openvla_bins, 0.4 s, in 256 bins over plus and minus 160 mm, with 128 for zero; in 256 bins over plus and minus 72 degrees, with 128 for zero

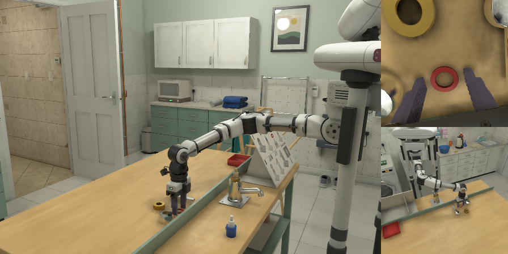R -45 322 1218, 0 98 21, 49 -18 85, 52. Base. Camera 1407, 0 -98 -21

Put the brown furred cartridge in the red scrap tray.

128 116 126 128 128 128 120 128 128 128
